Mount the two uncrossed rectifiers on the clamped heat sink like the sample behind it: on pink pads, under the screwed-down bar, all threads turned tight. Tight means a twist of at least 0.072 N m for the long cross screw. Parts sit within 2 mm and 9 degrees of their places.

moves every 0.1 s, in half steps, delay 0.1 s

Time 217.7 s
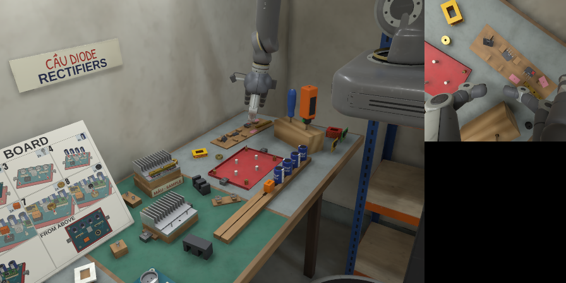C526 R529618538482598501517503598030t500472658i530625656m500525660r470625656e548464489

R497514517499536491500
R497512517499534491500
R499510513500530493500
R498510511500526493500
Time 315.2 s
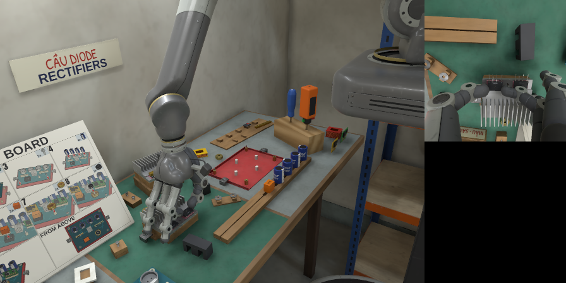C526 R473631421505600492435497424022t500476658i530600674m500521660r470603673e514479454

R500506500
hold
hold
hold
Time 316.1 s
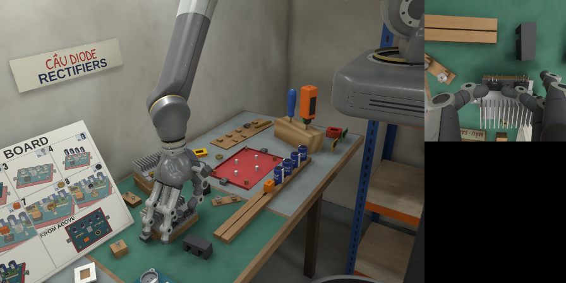C526 R473632421505600491435497424022t500476658i530600674m500521660r470604672e514479454

R501502502r500499501
Rr500499500
Rt500498500r500498501
hold
Rt500498501
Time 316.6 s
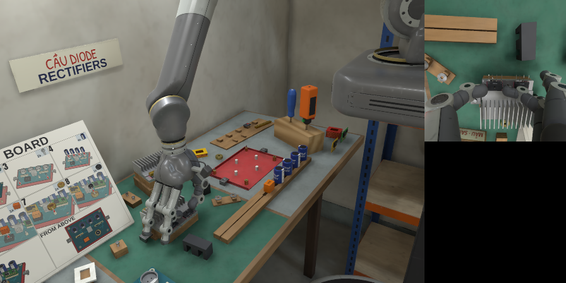C526 R473632421505600492435497424028t500473658i530600674m500524660r470605671e514479454

Rt500498501
R501500502t500498501r500497502
R501496502t500498501
R500492500r500496502
R500484500
R500474500t500501500
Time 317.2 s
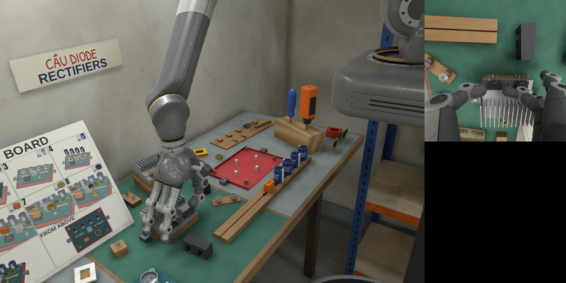C526 R473631421505600492435497424029t500471659i530600674m500524660r470603672e514479454

R500464500
R500448500i500511494m500501500r500511493
R502434506500502500500i500516490r500516490
R513428525500508500500t500501499i500516489r500518488
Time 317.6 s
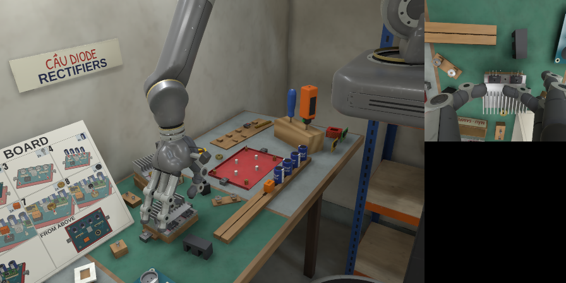C526 R473621421505600492435497424029t500472658i530605671m500524660r470607670e517473455

R525434548500518500500i500514490r500513490
R536458570502526499500i500510492
R543484587502530499500r500504496
R547498592502534499500i500503497
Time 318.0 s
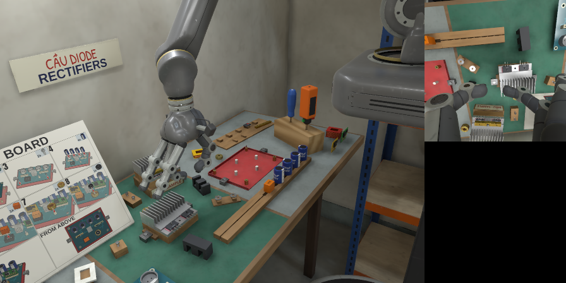C526 R479610433503600492424497435029t500473658i530622659m500525660r470622659e527460460

R548500594502534499500r500502498
R547500592502534499500
R545500593502534499500
R547502592502534499500
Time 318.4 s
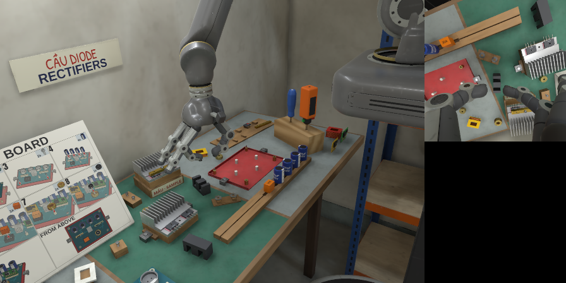C526 R490610454501600492410498457029t500473658i530624657m500525660r470624657e536456468

R547500592503534500500i500501500
R547500592503532500500
R547500592502532499500
R547500592502534499500
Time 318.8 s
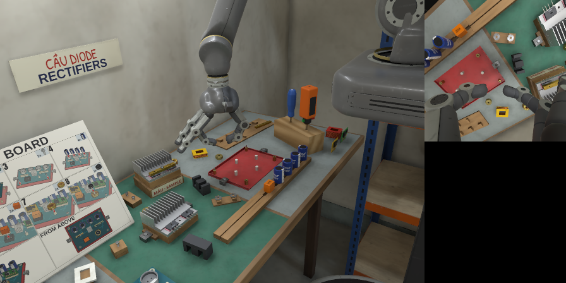C526 R500610474499600494402498481029t500473658i530625657m500525660r470625657e545453476

R545500593503534500500e543500535
R545500593503534500500e543502535
R547500592502534499500e539502533
R547500592503532498500e537504530
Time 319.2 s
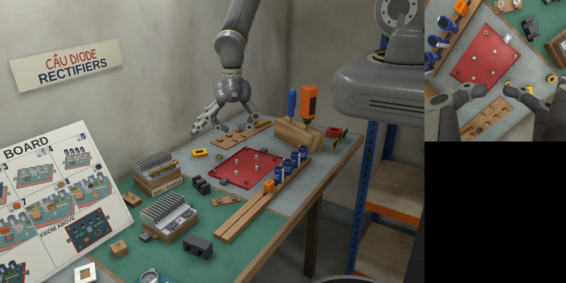C526 R510610495498600495400498508029t500473658i530625657m500525660r470625657e555453484

R546500590503532498500e536506529
R546500590502534499500e536508529
R547500592502534499500
R547500592502534499500
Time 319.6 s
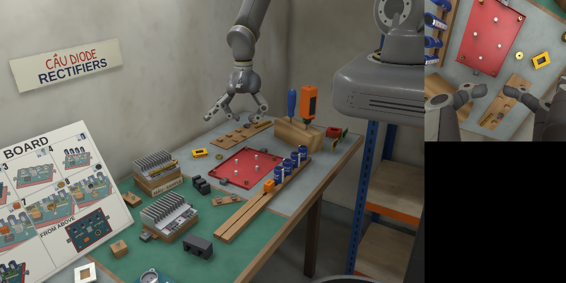C526 R521610515498600497406499533029t500473658i530625657m500525660r470625657e563455491

R545500593502534499500
R545500593502532499500
R547500592502532499500
R546500590502534499500
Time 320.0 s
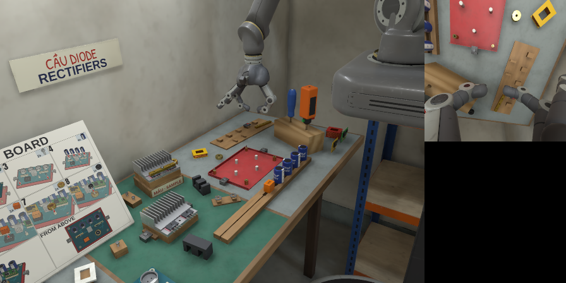C526 R530610533498600498415500553029t500473658i530625657m500525660r470625657e570458497

R546500590503534498500
R547500592503534498500
R544502591502532499500
R542516585502530499500
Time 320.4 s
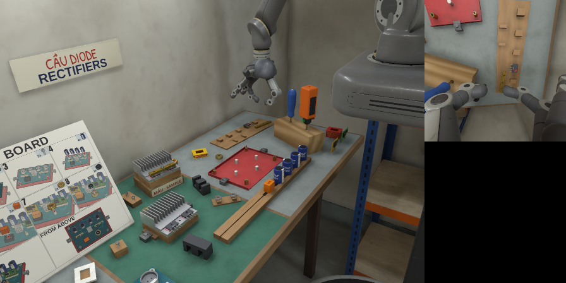C526 R542610556499600499435500576029t500473658i530625657m500525660r470625657e575463503

R537536572502526499500
R522556544502516499500
R507566517
R501562502
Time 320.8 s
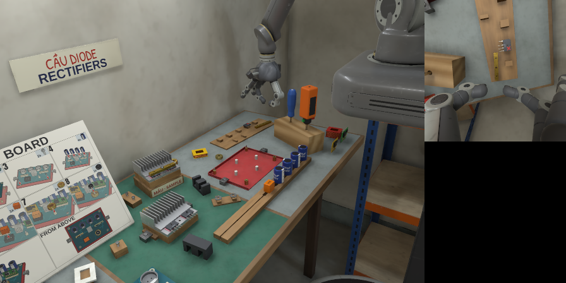C526 R548619569500600499448501585029t500473658i530625657m500525660r470625657e577475510

R499548498503500500500
R499532498
R499518498
R499508498
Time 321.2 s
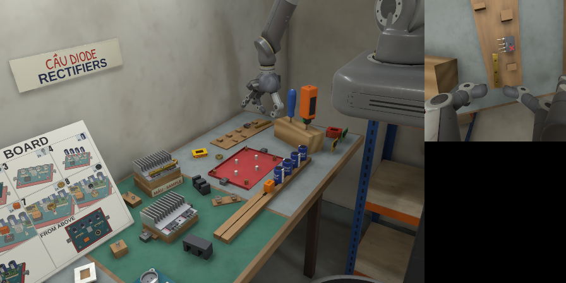C526 R548629569500600500448500585029t500473658i530625657m500525660r470625657e575483513

hold
R500500500
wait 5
R497504500t500505500m500495500
R496510498500498500500
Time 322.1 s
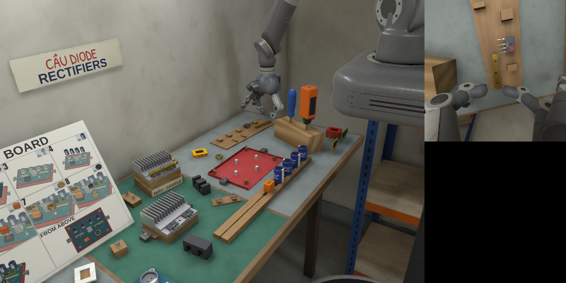C526 R548629569500600500448500585029t500473658i530625657m500525660r470625657e575483514

R492518496500494500500m500495500
R488524494500494500500t500503500m500497500
R488526494500496500500t500500499i500498502m500497499r500498502
R492524496500496500500t500501500i500499500m500499500r500500501
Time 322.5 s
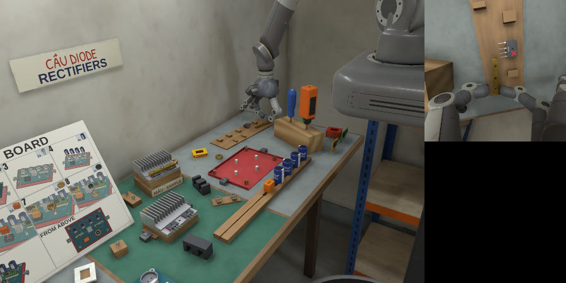C526 R546633568500600500445500584019t500478658i530625657m500519660r470625657e574486514

R496522498t500500499m500498499r500499501
R497516500t500502499i500497503m500495498r500494505
R500512500t500501500i500503497m500501500r500501499
R500508500t500501501m500502501r500502498
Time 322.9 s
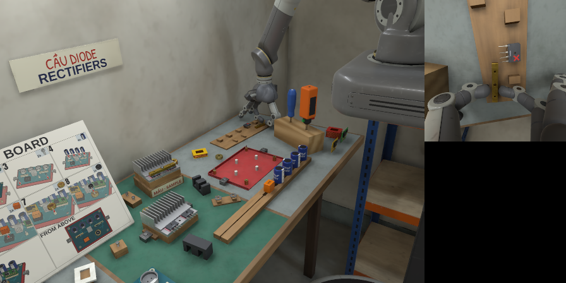C526 R545638568500600500444500583014t500479657i530620661m500516659r470621660e573490515

Ri500504496
hold
hold
Rt500505500m500495500
hold
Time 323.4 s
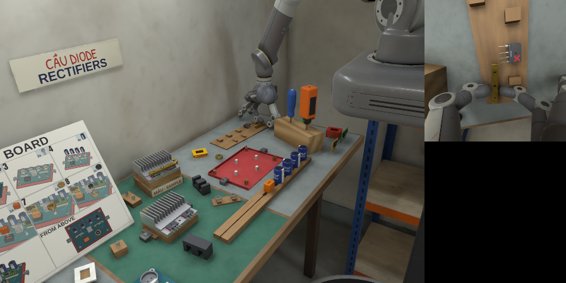C526 R545639568500600500444500583016t500479658i530624657m500518660r470624657e572491515

Rt500505500m500495500
Rt500504500m500495500
Rt500500499i500500501m500498499r500500501
Rt500501498i500495504m500496497r500496504
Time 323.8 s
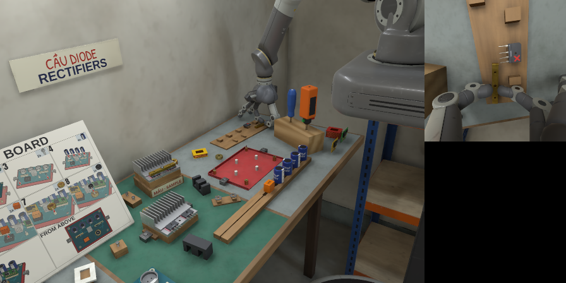C526 R545639568500600500444500583008t500484658i530625657m500514661r470624657e572491515

Ri500493506m500495496r500493506
Rt500503498i500489509m500494497r500493506
Ri500493505m500495498r500492506
Ri500495503r500492506
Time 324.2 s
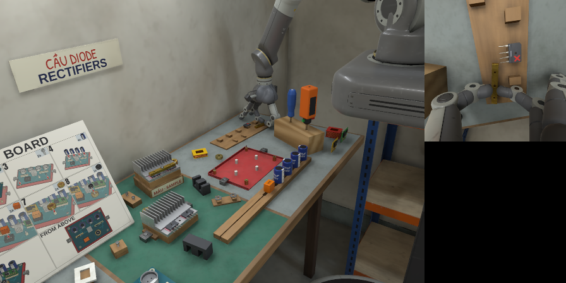C526 R545639568500600500444500583007t500483657i530614666m500513659r470619662e572491515

Rt500503499m500496499r500492506
Ri500502499m500497499r500492505
hold
Rt500503499i500505497r500496502
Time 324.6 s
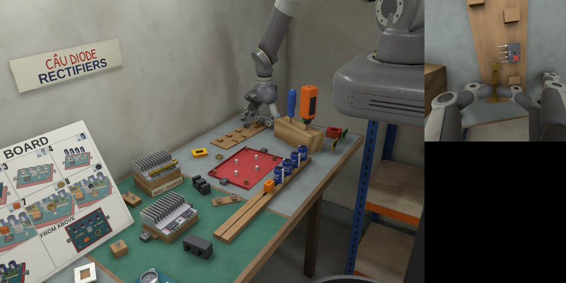C526 R545639568500600500444499583005t500484657i530608670m500512659r470610669e573490515

Rr500495502
hold
hold
hold
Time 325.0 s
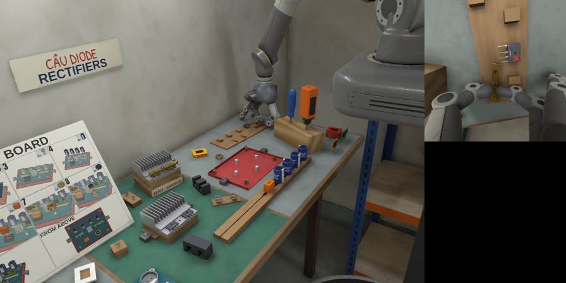C526 R545639568500600500444500583005t500484657i530612668m500512659r470606670e573490515

hold
R500502497
R500498497
R502494499
R500488500m500496498r500498502
R500482500t500503499i500498501m500495498r500496503
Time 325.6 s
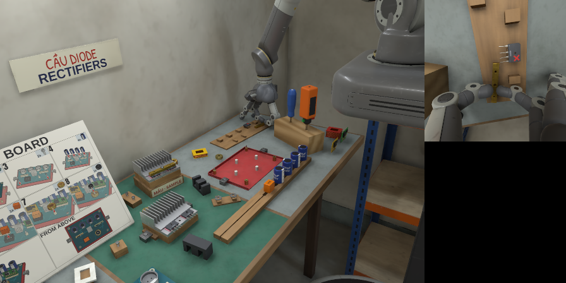C526 R545638568500600500444500583005t500484657i530612667m500512660r470603671e573490515

R500480500i500497502r500495503
R500478500t500504498i500495503r500494503
R500480500i500494504r500495502
R500484500
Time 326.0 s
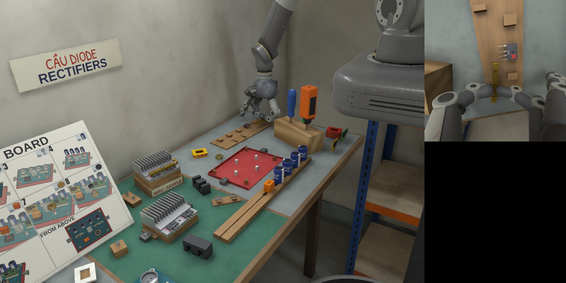C526 R545633568500600500444500583005t500484658i530608670m500512660r470598675e573486514

R500490500i500495503m500494497r500497501
Ri500498501
hold
Ri500499501
hold
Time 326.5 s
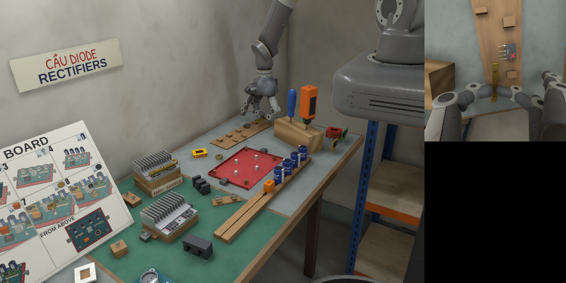C526 R545631568500600500444500583005t500484658i530603673m500512660r470595676e573485514

R499496498
R499488498i500503498e507492500
R491482491500496500500
R478482479500492500500
